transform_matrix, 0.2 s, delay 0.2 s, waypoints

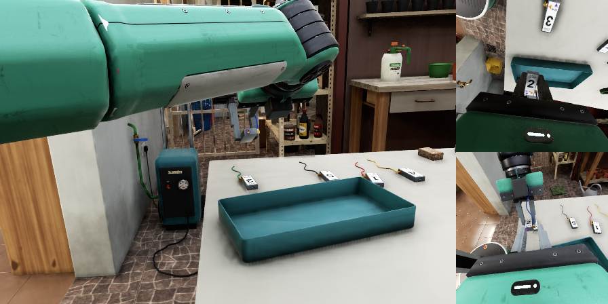R 658 82 198, -20 85 -49, 97 24 2, 24. L 626 157 137, 13 -47 -87, 97 26 0, 24. Camera 655 -509 298, -9 95 -28, 100 8 -5
right matrix: -0.133 0.971 -0.197 0.658 0.476 0.237 0.847 0.082 0.869 0.018 -0.494 0.198; gripper: 0.024
left matrix: -0.227 0.966 0.125 0.626 0.843 0.259 -0.472 0.157 -0.488 -0.002 -0.873 0.137; gripper: 0.024

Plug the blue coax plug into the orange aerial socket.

right matrix: -0.127 0.972 -0.199 0.630 0.481 0.236 0.844 -0.020 0.868 0.011 -0.497 0.251
left matrix: -0.256 0.964 0.079 0.644 0.922 0.268 -0.280 0.106 -0.291 0.001 -0.957 0.123; gripper: 0.000
